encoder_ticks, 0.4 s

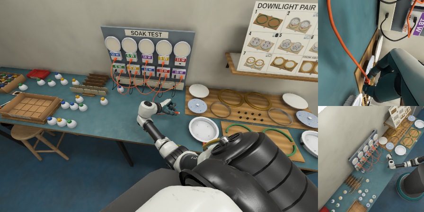R joints 16 4 67 -59 -89 29, 397 -423 66, -60 -57 -57, 69 -72 -1, 1, tips 15 35 124, 16 59 127, 7 44 68, -10 41 60, -21 40 54. Torso joints 438. Base. Head -36 50. Camera 55 -49 717, 52 -38 -77, -59 -81 0
2232,2090,2814,1376,1035,2377,1,15,35,124,16,59,127,7,44,68,-10,41,60,-21,40,54,438,0,0,2048,1638,2614

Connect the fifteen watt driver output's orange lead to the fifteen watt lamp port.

2178,2132,3010,1456,1129,2163,0,16,43,122,17,48,123,7,44,65,-10,42,57,-21,40,52,438,0,0,2048,1638,2614
